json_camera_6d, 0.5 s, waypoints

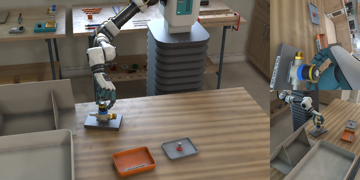R -144 64 1455, -28 95 16, 79 33 -51, 45, tips 15 17 124, 24 77 125, 6 77 125, -10 40 66, -21 39 59. Base. Camera 945, 0 -84 -54
{"arm": {"position": [-0.144, 0.064, 1.455], "rotation": [0.539, 0.020, 0.842, 0.793, 0.326, -0.515], "gripper": 0.045, "thumb": [0.015, 0.017, 0.124], "index": [0.024, 0.077, 0.125], "middle": [0.006, 0.077, 0.125], "ring": [-0.010, 0.040, 0.066], "little": [-0.021, 0.039, 0.059]}, "base": [0.000, 0.000, 0.000]}

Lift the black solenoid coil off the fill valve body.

{"arm": {"position": [-0.143, 0.067, 1.457], "rotation": [0.538, 0.020, 0.842, 0.793, 0.327, -0.515], "gripper": 0.036, "thumb": [0.015, 0.023, 0.124], "index": [0.024, 0.073, 0.125], "middle": [0.006, 0.074, 0.125], "ring": [-0.010, 0.041, 0.066], "little": [-0.021, 0.038, 0.059]}, "base": [0.000, 0.000, 0.000]}
